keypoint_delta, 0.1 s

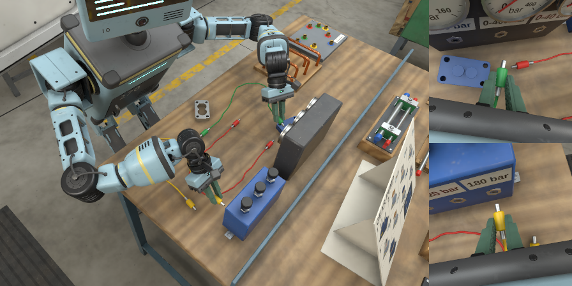R 58 870 455, 39 85 -35, -65 -1 -76, 16. L 294 846 781, 19 86 -48, -90 -5 -44, 16. Base. Camera 928, 5 79 61, 100 -6 0

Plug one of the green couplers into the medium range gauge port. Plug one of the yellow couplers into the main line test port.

R500500500489500489510500512 L517510509549499518515497512 B500500500
